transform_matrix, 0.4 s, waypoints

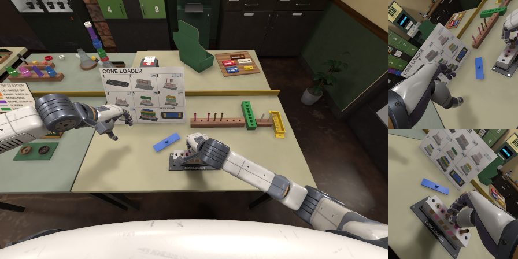R 432 6 99, 4 7 -100, 94 35 6, 0, tips 15 41 125, 24 58 126, 7 53 125, -10 41 62, -21 40 56. L 464 267 216, 0 0 -100, -91 41 0, 59, tips 15 -9 124, 24 -84 126, 6 -84 125, -10 -40 66, -22 -39 60. Base. Head 0 55. Camera 122 0 706, 57 0 -82, 0 -100 0
right matrix: -0.351 0.936 0.039 0.432 0.935 0.348 0.067 0.006 0.049 0.060 -0.997 0.099; gripper: 0.000; thumb: 0.015 0.041 0.125; index: 0.024 0.058 0.126; middle: 0.007 0.053 0.125; ring: -0.010 0.041 0.062; little: -0.021 0.040 0.056
left matrix: -0.411 -0.912 -0.002 0.464 -0.911 0.411 0.003 0.267 -0.002 0.003 -1.000 0.216; gripper: 0.059; thumb: 0.015 -0.009 0.124; index: 0.024 -0.084 0.126; middle: 0.006 -0.084 0.125; ring: -0.010 -0.040 0.066; little: -0.022 -0.039 0.060
base: 0.000 0.000 0.000
head: 0.002 0.961

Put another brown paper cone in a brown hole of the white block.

right matrix: -0.351 0.935 0.042 0.432 0.935 0.348 0.068 0.006 0.049 0.063 -0.997 0.091; thumb: 0.016 0.045 0.123; index: 0.023 0.054 0.125; middle: 0.006 0.053 0.125
left matrix: -0.411 -0.911 -0.002 0.464 -0.911 0.411 0.003 0.267 -0.002 0.003 -1.000 0.216; gripper: 0.060; little: -0.021 -0.039 0.060
head: 0.001 0.960
